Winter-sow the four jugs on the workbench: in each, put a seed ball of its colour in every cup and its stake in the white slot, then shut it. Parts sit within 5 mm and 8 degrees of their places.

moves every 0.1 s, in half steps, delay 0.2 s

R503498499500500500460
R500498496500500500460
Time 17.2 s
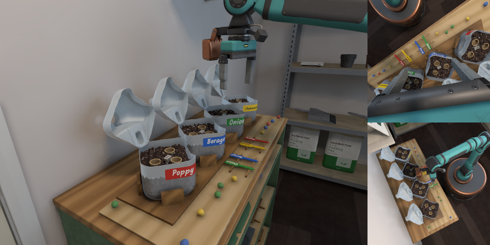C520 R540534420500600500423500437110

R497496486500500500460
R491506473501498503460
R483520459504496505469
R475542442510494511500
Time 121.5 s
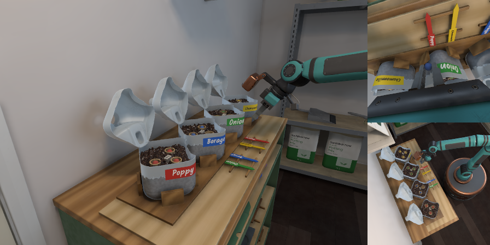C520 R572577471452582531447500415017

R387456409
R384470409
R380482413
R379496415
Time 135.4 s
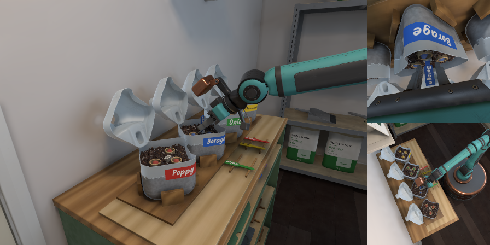C520 R516573435439569539446500416032

R589470444495498492500
R591494444493498489500
R589520444491498488500
R582550447490500486500
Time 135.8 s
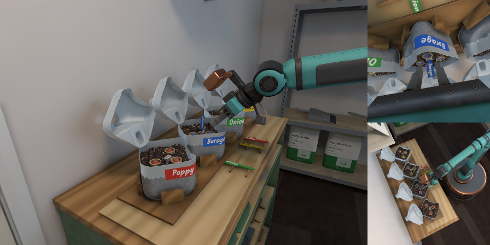C520 R527568428441572538446500416032

R577578449491500485500
R568598455491498485500
R554606463492498486500
R539600472493498489500
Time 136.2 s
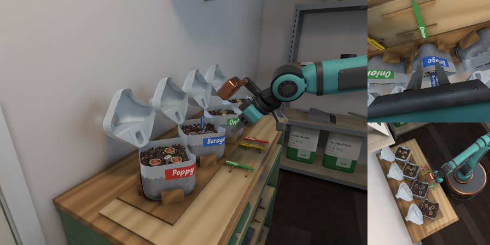C520 R540575420447578534446500416032

R522584483
R512562491
hold
R504514498
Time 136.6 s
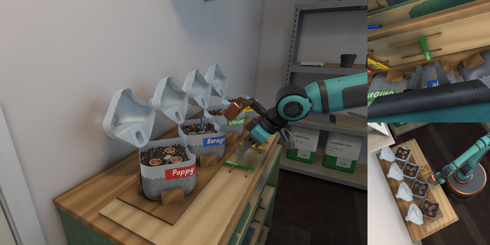C520 R545591416451582531447500415032

hold
hold
hold
R497512501
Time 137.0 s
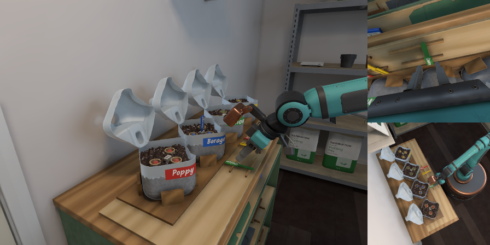C520 R546594416451582530447500415032

R494524501
R492538505
R491540504
R492536505
R493528503
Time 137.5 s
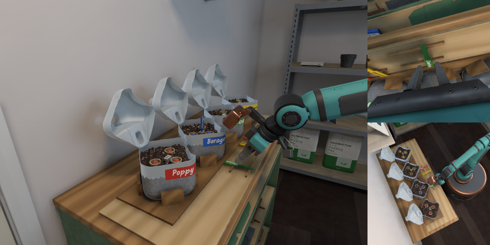C520 R545597416451582530447500415032

hold
R500508500
hold
R501500498500500500497
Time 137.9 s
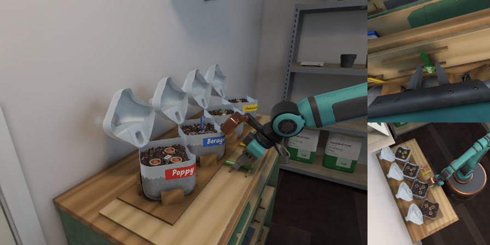C520 R544602417451582530447500415032

hold
R501498498500500500497
hold
R503496499500500500497
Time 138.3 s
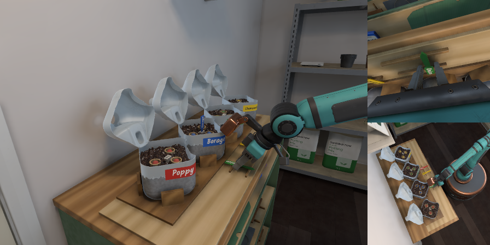C520 R544603417451582530447500415029

hold
R503496499500500500497
hold
R502496501
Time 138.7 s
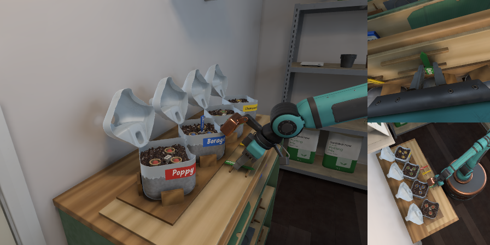C520 R544603417451582530447500415023

R507484507
R516468517
R527450536
R539440555
R547430576
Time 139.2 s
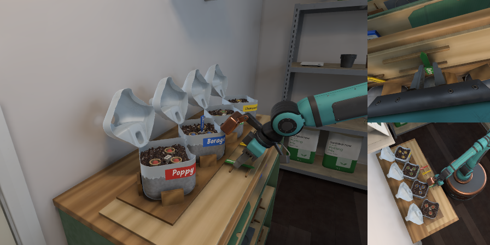C520 R544601418451582530447500415022

R553422592
R555418600
R556414603
R554414607
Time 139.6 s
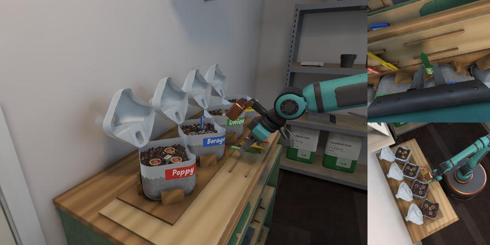C520 R551591428451582530448500415022

R550416609
R549426611
R547440609
R544462600
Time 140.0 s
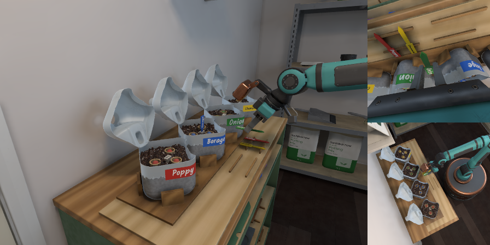C520 R559579444451582530448500415022

R539482585
R529502560
R519514538499502497500
R509522520497502493500
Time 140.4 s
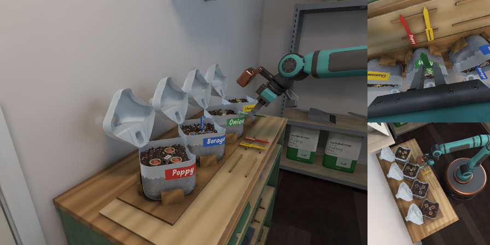C520 R566571460451582530448500415022

R504524509493502489500
R499528506491500485500
R494530506488500481500
R489530507489500479500
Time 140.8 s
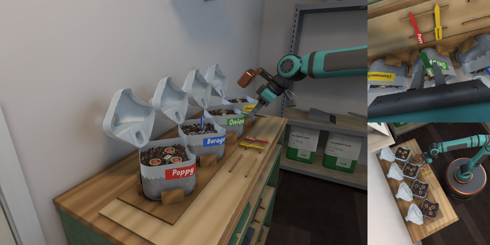C520 R568574465453584529447500415022

R485528509489500479500
R483522508490500482500
R486512508491500485500
R491494504
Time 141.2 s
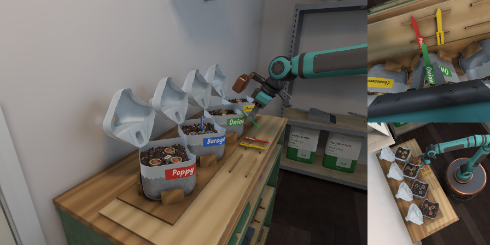C520 R567579467462590524447500415022

R498474499
R501446498502500504500
R502426497505500510500
R497402501510500518500
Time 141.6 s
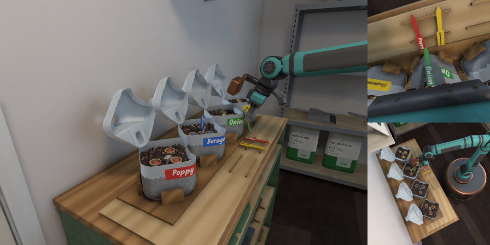C520 R565579468468593520447500415022

R491390504512500522500
R482394510514500523500
R473410516514500523500
R462434523513500520500
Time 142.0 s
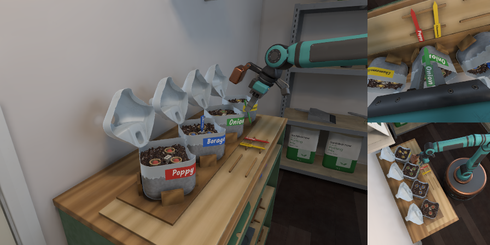C520 R564567468462589524447500415022

R450458530513500520500
R438482539514500523500
R428500547514500523500
R428516547514500523500
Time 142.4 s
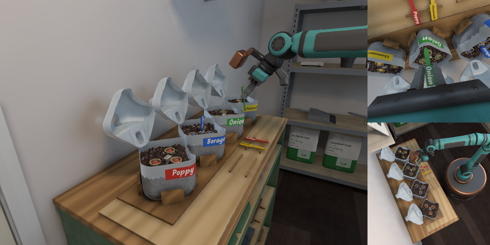C520 R559555471452583530447500415022

R433524543512500519500
R449528532
R465528523505500508500
R481520512
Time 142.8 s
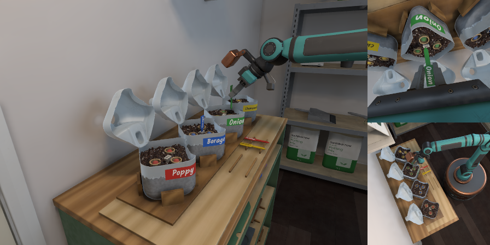C520 R548556478443574535447500415022

hold
hold
hold
hold
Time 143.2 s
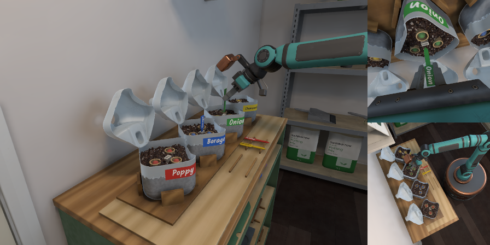C520 R543560482441572537447500415022

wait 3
R502498497
hold
hold
R499508497
R499518497499502497500
R499528497
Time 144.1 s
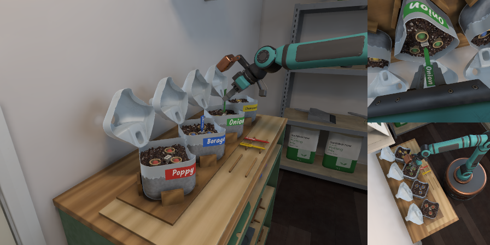C520 R543561481441572537447500415022

R501532498
R501538498
R503542499
R501544498
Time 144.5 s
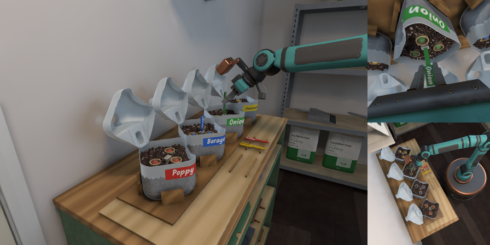C520 R543564481442573537446500416022

R501540498
R501532498
R503524499
hold
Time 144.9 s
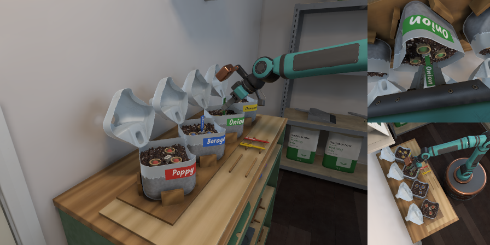C520 R543571481442573537446500416022

hold
hold
hold
R501500498498500499510
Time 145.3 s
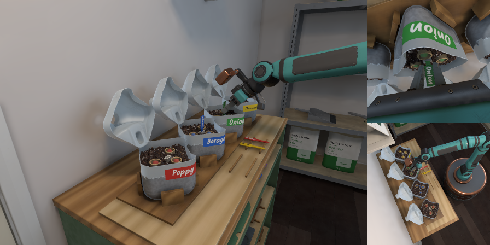C520 R543574481442572537446500416022

hold
hold
R501498498
R509490494
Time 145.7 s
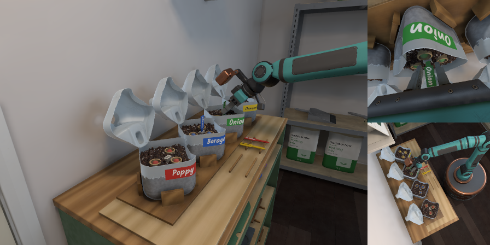C520 R543574481442573537446500416032

R520478487
R537466471
R553456453499500497500
R563458436498500496500
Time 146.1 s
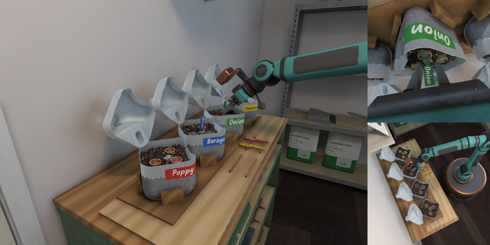C520 R544573481442573537446500416032

R569470423497498493500
R570494418495498492500
R566520416495498490500
R562552419493498489500
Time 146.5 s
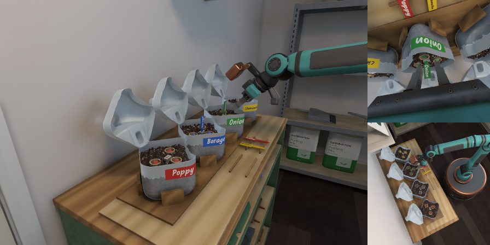C520 R554567471444574536447500415032

R556580422493498489500
R549598429493498489500
R540606440493498489500
R529598454
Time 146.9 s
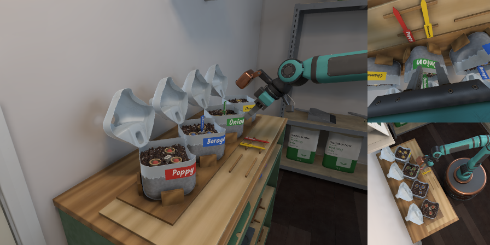C520 R563575459447579533448500415032

R517584468
R507562481
R504536490498500499500
hold
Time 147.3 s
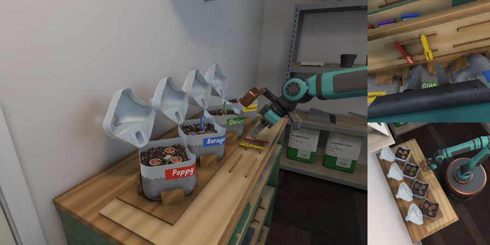C520 R567591452450581530448500415032

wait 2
R501498498
hold
R500504500
R496518502
R493530503
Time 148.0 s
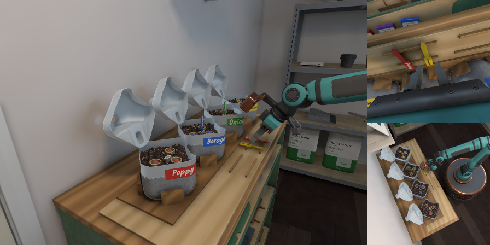C520 R567594451451582530448500415032

R491540504500502500500
R492540505
R493532503
R496522502
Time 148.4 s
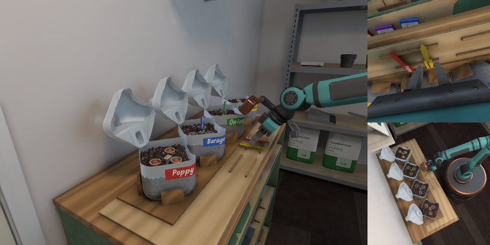C520 R566598452451582530448500415032

hold
hold
hold
R501498498500500500497
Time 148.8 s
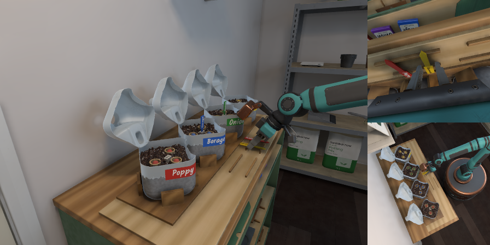C520 R565603452451582530447500415032

hold
hold
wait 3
R503498499500500500497
hold
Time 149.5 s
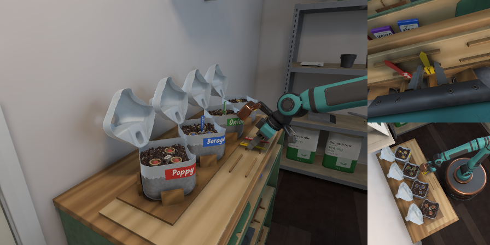C520 R565603452451582530447500415029

R503498499500500500497
R501498498
R501498498500500500497
hold
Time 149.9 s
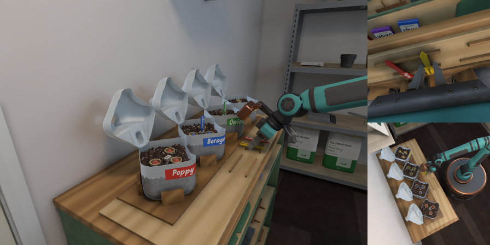C520 R566603452451582530447500415023

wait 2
R505490503
R511474512
R524454529
R538438549
R552428572
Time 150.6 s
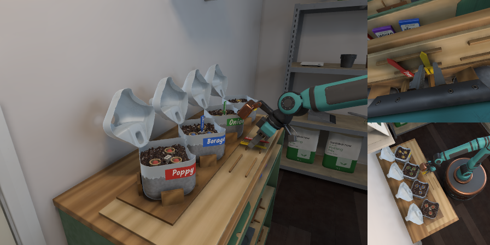C520 R566601453451582530447500415022

R562422593
R567420608
R569420616
R566422621
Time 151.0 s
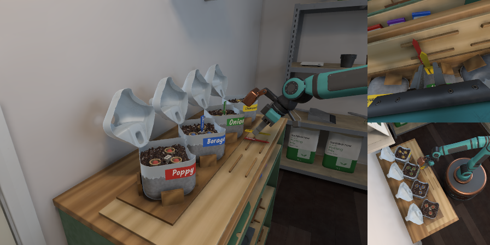C520 R574590464451582530447499415022

R564426625
R562432628
R561438632
R557450627
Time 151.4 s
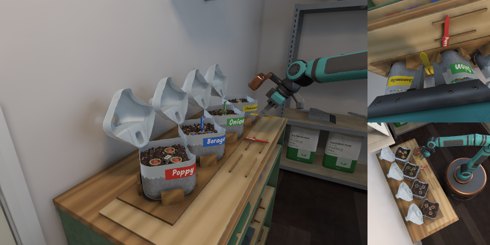C520 R584579483451582530448499415022

R553466620
R544484600
R533500575
R522512549499500497500
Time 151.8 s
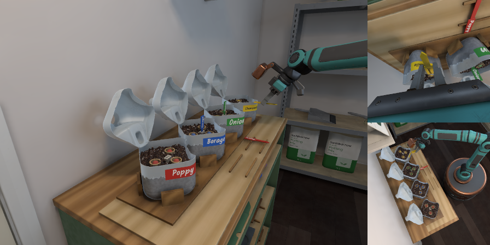C520 R593572503451582529448499415022

R512520526497500493500
R503526511496500488500
R497530505492500483500
R490532505489500479500
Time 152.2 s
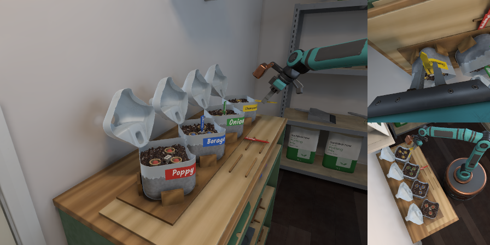C520 R596574511452583529448499415022

R486532508486500477500
R483526508488500478500
R481520507488500481500
R487504506492502486500
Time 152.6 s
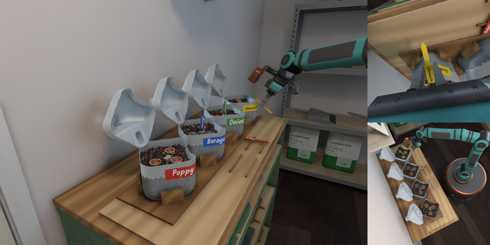C520 R595579512461589524448500415022

R494484501
R498462499500500500500
R500436496503500507500
R498412499508500514500
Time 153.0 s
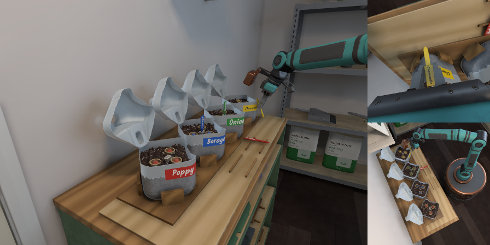C520 R593580513468593520447500415022

R493394500512500519500
R484392507514500523500
R476400511514500523500
R467420519515500521500
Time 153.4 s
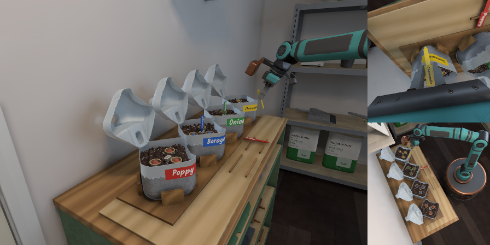C520 R593567514462589523447500415022

R457446527513500520500
R443470535515500521500
R431492542514500523500
R427508546514500523500
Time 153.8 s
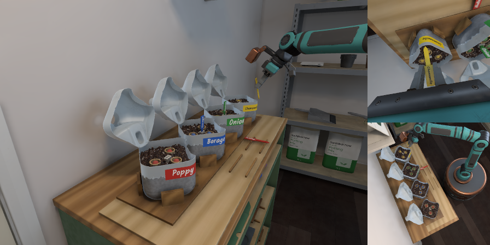C520 R587555517452583530447500415022

R428520544512500522500
R439528537509500515500
R456530525
R474524515504500505500
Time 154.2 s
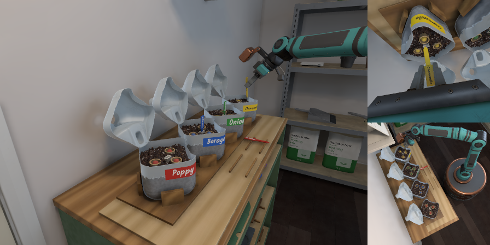C520 R576556524443574535447500415022

R486514508
hold
R498500499
R499498497
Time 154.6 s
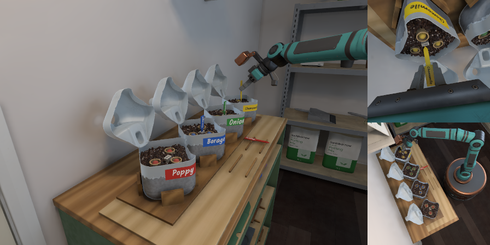C520 R572560527441572537447500415022

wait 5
R500496496
hold
hold
R498500496502502504500
R497504498505502508500
R497506498505502508500
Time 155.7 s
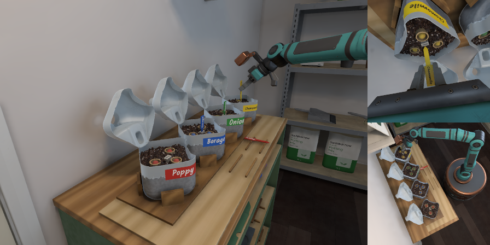C520 R572560527441572537447500415022

R499506497
R501508498
R501510498
R501518498
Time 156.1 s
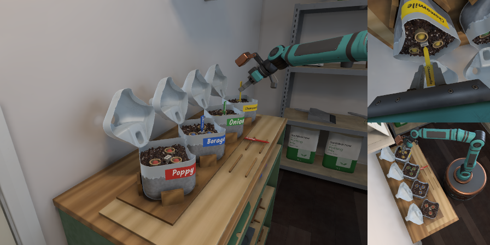C520 R571561527439569539446500416022

R501526498
R499536497
R499540497
R499542497
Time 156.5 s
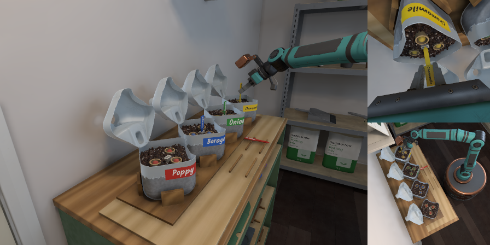C520 R571564527439569539446500416022

R501540498
R502534497
R502524497
hold
